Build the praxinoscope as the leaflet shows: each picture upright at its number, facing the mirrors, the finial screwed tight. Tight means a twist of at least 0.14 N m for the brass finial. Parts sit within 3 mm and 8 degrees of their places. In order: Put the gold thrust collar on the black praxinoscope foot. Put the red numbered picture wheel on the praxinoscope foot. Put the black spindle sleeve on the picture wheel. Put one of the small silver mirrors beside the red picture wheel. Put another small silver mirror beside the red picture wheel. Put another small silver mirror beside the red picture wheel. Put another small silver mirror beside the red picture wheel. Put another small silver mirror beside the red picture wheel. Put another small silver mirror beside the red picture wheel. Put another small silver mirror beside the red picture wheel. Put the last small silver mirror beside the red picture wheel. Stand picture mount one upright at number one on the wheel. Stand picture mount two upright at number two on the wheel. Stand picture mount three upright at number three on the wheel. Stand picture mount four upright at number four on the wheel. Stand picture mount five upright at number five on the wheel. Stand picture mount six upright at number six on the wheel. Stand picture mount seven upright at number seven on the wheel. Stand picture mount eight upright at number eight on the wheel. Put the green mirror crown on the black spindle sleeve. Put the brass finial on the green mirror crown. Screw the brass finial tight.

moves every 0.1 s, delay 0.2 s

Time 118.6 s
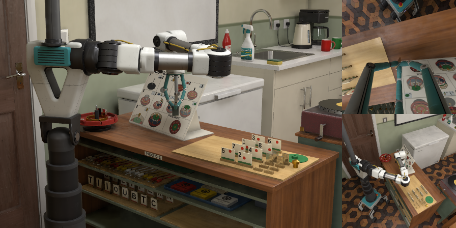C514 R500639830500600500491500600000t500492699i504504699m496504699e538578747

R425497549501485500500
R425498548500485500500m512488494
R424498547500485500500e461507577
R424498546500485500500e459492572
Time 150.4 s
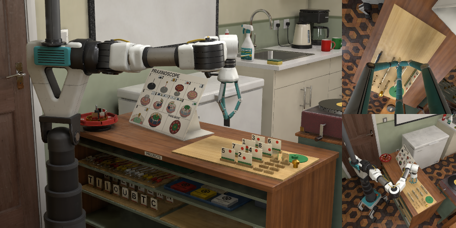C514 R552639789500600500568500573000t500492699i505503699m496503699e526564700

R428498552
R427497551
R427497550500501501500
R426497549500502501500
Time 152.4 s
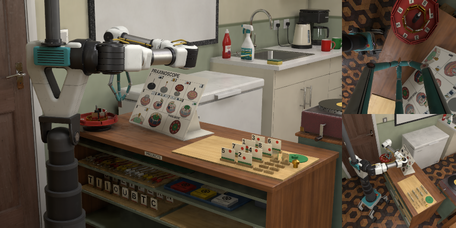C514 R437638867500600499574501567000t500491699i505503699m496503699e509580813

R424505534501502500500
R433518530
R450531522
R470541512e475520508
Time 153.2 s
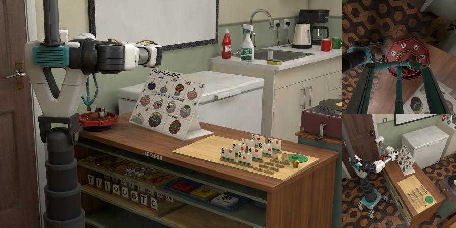C514 R401649886501600499576500565000t500491699i505503699m496503699e476584834

hold
hold
hold
hold
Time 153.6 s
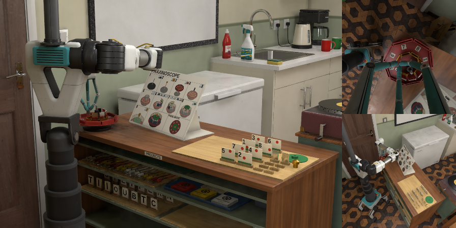C514 R401654886500600500576500565000t500491699i505502699m496503699e476587834

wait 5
Ri493489495m508489495
R499499498
hold
hold
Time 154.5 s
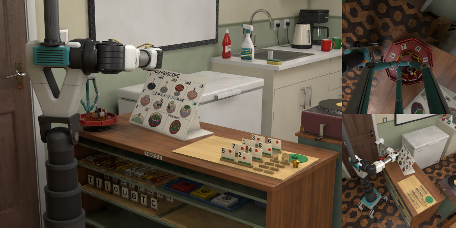C514 R401654886500600500576500565000t500491699i505502699m496502699e476587834

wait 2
R500501500500501501500
R500502500500502501500
R501503500
R500503500
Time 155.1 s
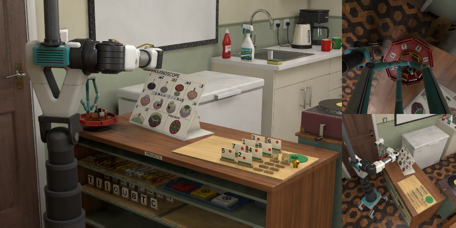C514 R401655886500600500576500565000t500491699i505502698m496502699e476587834

R499503500
R499504499
R499505499
R499506499
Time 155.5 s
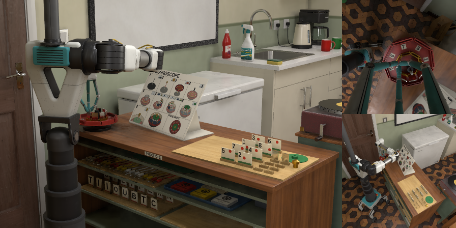C514 R401656886499600500577501564000t500491699i505502698m496502699e477588833

R499506499
R499506499
R499505499
hold
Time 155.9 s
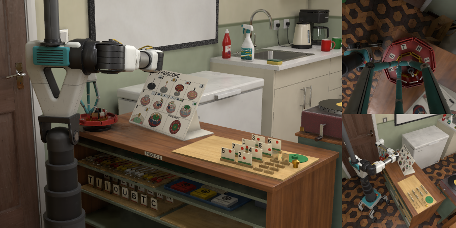C514 R401658886499600500577501564000t500491699i505502698m496502699e477589833

hold
hold
hold
hold
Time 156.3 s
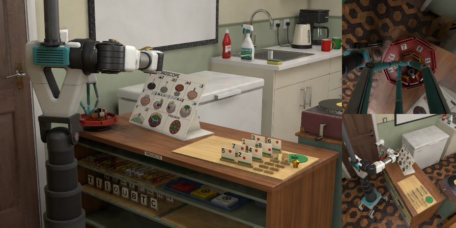C514 R401659886499600500577501564000t500491699i505502698m496502699e477590833

hold
Rt500508497i497494498m504494497
R499500500t500501500i500500501m500500501
Rt500499500i501500500m499500500
Rt500499500i501501500m498501500
Rt500498499i502500499
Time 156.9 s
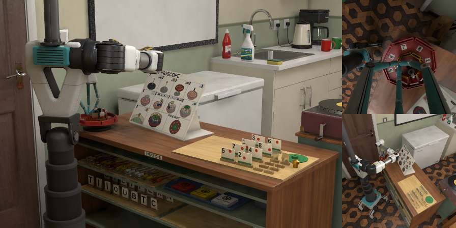C514 R401659886499600500577501564003t500489700i506503699m495503700e477590833

Rt500498500i503501500m497501500
Rt500495500i506503500m493503500
Rt500497500
Rt500499500i503503500m496503500
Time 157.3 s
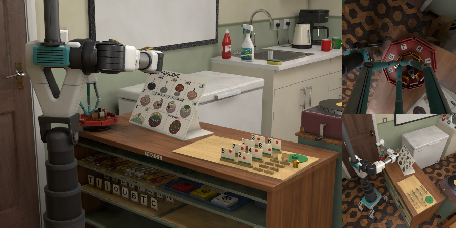C514 R401660886499600500577501564008t500487699i509504699m493504699e477590833

hold
Rm499501500
R500498500
hold
R501497501
R500493500
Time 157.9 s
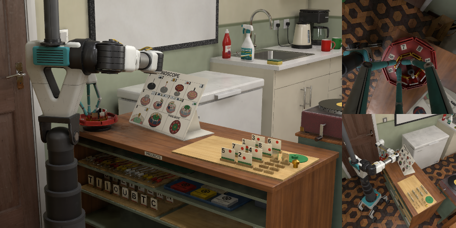C514 R401660886499600500577501564018t500484699i513508699m487508699e477590833

R500485500
R501472499
R504458497
R518457489500500499500e520476495
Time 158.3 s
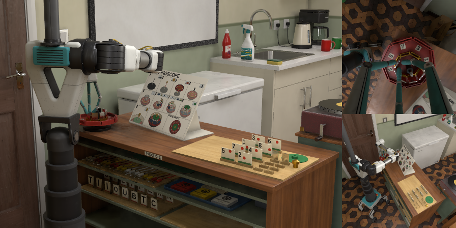C514 R402657887499600500577501564018t500484699i513508699m487508699e477589833

R540467478500499499500
R559481468
R572492461
R576498458500498500500
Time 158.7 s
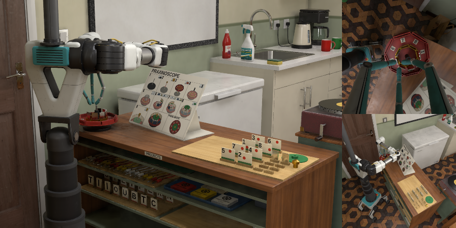C514 R409645883500600500577500564018t500484699i513508699m487508699e482583832

R577500457e568500447
R576501457499498499500
R576501457499498499500
R575501456
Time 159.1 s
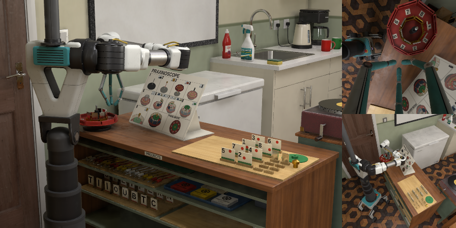C514 R433645870499600501576500565018t500484699i513508699m487508699e504583817

R575501456499498499500
R575502455499498499500
R575502455
R575502454499498500500e536490416
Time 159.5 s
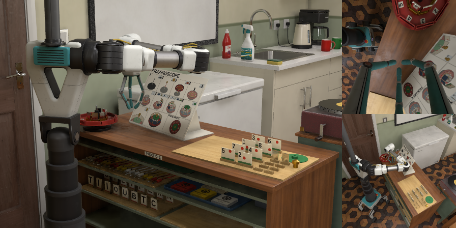C514 R457645856500600501574500567018t500484699i513508699m487508699e522583796

R574501454e530487414
R574502453499498500500
R574502453500498499500
R574502453500498499500
